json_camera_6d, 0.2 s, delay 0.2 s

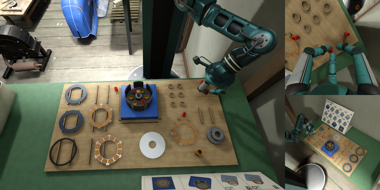R 262 -25 625, 2 39 92, 91 -38 14, 18, tips 0 -16 152, 18 11 153, -14 8 152. Base. Camera 1450, -1 -46 -89
{"arm": {"position": [0.262, -0.025, 0.625], "rotation": [-0.405, -0.839, 0.364, 0.914, -0.382, 0.137], "gripper": 0.018, "thumb": [0.000, -0.016, 0.152], "index": [0.018, 0.011, 0.153], "middle": [-0.014, 0.008, 0.152]}, "base": [0.000, 0.000, 0.000]}

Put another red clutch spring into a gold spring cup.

{"arm": {"position": [0.168, -0.040, 0.597], "rotation": [-0.266, -0.888, 0.376, 0.963, -0.257, 0.075], "gripper": 0.015, "thumb": [0.000, -0.013, 0.151], "index": [0.018, 0.011, 0.153], "middle": [-0.011, 0.006, 0.151]}, "base": [0.000, 0.000, 0.000]}
